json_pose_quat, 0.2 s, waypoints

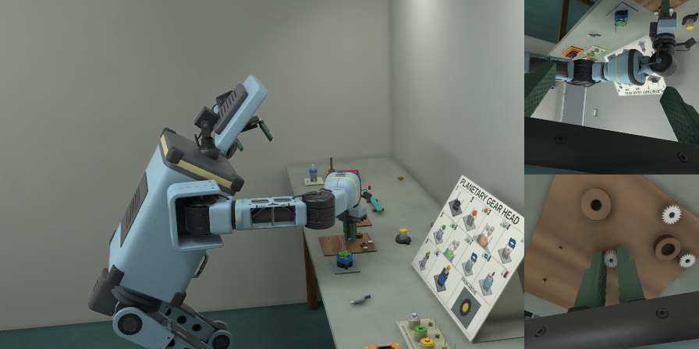R 589 -57 824, 0 1 -100, 57 -82 -1, 13. L 325 152 1154, 29 -73 -62, 95 29 11, 110. Base. Camera -54 -1865 1645, 18 94 -29, 97 -22 -8
{"right": {"position": [0.589, -0.057, 0.824], "rotation": [0.005, -0.955, -0.298, -0.003], "gripper": 0.013}, "left": {"position": [0.325, 0.152, 1.154], "rotation": [0.380, 0.556, 0.706, -0.218], "gripper": 0.110}, "base": [0.000, 0.000, 0.000]}

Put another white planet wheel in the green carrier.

{"right": {"position": [0.586, -0.063, 0.847], "rotation": [0.005, -0.951, -0.311, -0.003], "gripper": 0.000}}
